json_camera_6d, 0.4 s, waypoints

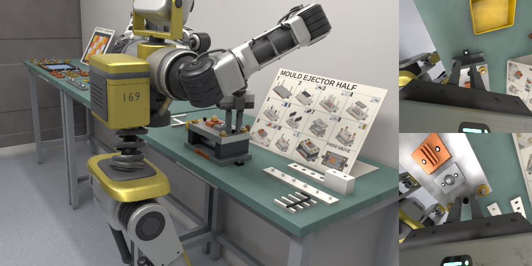R 107 -11 1249, -4 95 32, 96 -5 26, 21. L -9 -110 1390, -4 95 32, 99 -1 16, 21. Base. Camera 488, 4 -95 -32
{"right": {"position": [0.107, -0.011, 1.249], "rotation": [-0.264, -0.314, 0.912, 0.964, -0.048, 0.262], "gripper": 0.021}, "left": {"position": [-0.009, -0.110, 1.390], "rotation": [-0.152, -0.325, 0.934, 0.988, -0.010, 0.157], "gripper": 0.021}, "base": [0.000, 0.000, 0.000]}

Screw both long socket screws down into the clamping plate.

{"right": {"position": [0.108, -0.011, 1.249], "rotation": [-0.262, -0.315, 0.912, 0.964, -0.048, 0.260], "gripper": 0.021}, "left": {"position": [0.018, -0.059, 1.365], "rotation": [-0.153, -0.315, 0.937, 0.988, -0.014, 0.156], "gripper": 0.021}, "base": [0.000, 0.000, 0.000]}
